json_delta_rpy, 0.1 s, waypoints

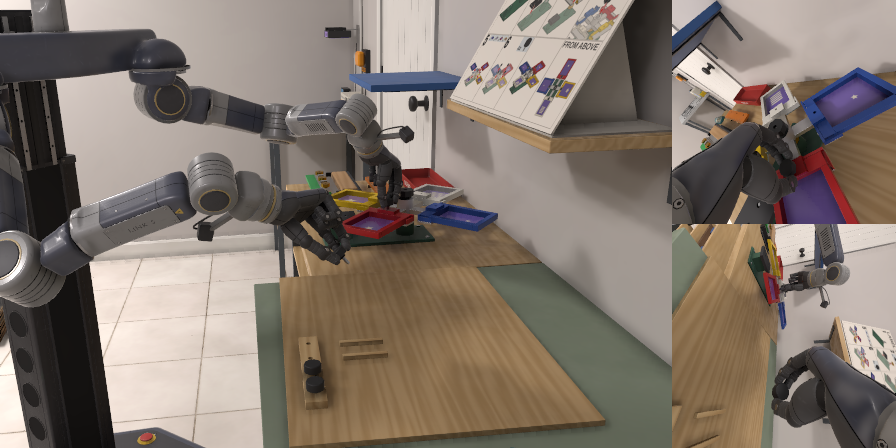R 631 34 157, 64 28 -72, -21 96 19, 18, tips 14 30 124, 24 62 126, 7 63 125, -10 43 56, -22 42 51. L 485 485 111, 1 0 -100, 4 -100 0, 22, tips 15 -28 125, 24 -64 126, 7 -65 126, -10 -40 66, -21 -39 59. Base. Camera 1159 -792 517, -51 80 -31, 85 53 -2

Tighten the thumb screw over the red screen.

{"right": {"position": {"x": -0.3, "y": 0.1, "z": 0.1}, "rotation": {"roll": 0.3, "pitch": 0.3, "yaw": -0.1}, "grip": 0.04, "thumb": {"thumb_x": 2.0, "thumb_y": 13.8, "thumb_z": -3.9}, "index": {"index_x": -1.3, "index_y": -8.5, "index_z": -2.7}, "middle": {"middle_x": -0.5, "middle_y": -4.3, "middle_z": -2.3}, "ring": {"ring_x": 0.2, "ring_y": -0.4, "ring_z": 0.0}, "little": {"little_x": 1.0, "little_y": -1.7, "little_z": 1.2}}, "left": {"position": {"x": -0.3, "y": -0.2, "z": -1.2}, "rotation": {"roll": -0.1, "pitch": 0.9, "yaw": 7.9}, "grip": 0.06, "thumb": {"thumb_x": 0.8, "thumb_y": -4.7, "thumb_z": -0.9}, "index": {"index_x": -0.8, "index_y": 2.6, "index_z": -0.8}, "middle": {"middle_x": -0.9, "middle_y": 3.3, "middle_z": -0.7}, "ring": {"ring_x": -0.1, "ring_y": 0.1, "ring_z": -0.5}, "little": {"little_x": 0.3, "little_y": 0.0, "little_z": 0.6}}, "base": {"forward": -0.1, "left": 0.0, "turn_left": 0.0}}
